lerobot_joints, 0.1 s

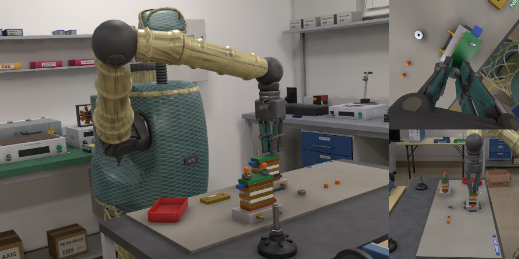R joints 129 25 72 117 -58 -75 -17, 546 53 137, 0 0 -100, -99 -17 0, 18. Torso joints 407. Camera 1483 -972 410, -78 61 -15, 62 78 -6
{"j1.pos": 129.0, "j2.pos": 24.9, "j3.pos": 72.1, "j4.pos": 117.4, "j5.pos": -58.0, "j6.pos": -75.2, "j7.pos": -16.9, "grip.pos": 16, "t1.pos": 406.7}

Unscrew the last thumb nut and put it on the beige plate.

{"j1.pos": 124.6, "j2.pos": 25.8, "j3.pos": 76.8, "j4.pos": 117.2, "j5.pos": -60.2, "j6.pos": -79.1, "j7.pos": -42.3, "grip.pos": 0, "t1.pos": 406.9}
